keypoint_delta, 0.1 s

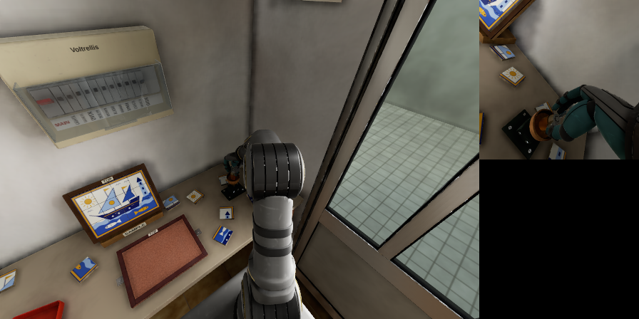R -31 567 561, 0 100 0, -68 0 74, 28, tips 10 19 104, 20 58 106, 6 60 105. Base. Camera 699, 0 67 75, 100 0 0

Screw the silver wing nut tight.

R499500501486500506517500493t507503499i500500500m500498499 B500500500
